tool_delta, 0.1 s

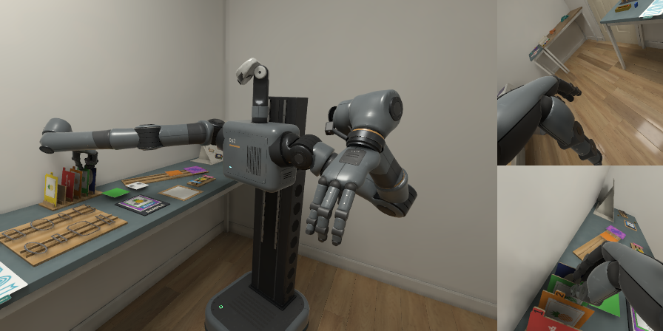R -720 320 1053, -25 96 15, 51 -1 86, 9, tips 17 35 123, 25 61 124, 6 59 124, -13 40 66. L 161 212 413, 0 100 0, 68 0 73, 96, tips 17 13 122, 29 -106 123, 6 -107 125, -18 -107 121. Base. Camera 1257, 1 27 96, 100 -3 0

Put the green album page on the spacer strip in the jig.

R498499509500500500499t500500499i500501500m500502501r500500501 L500500500
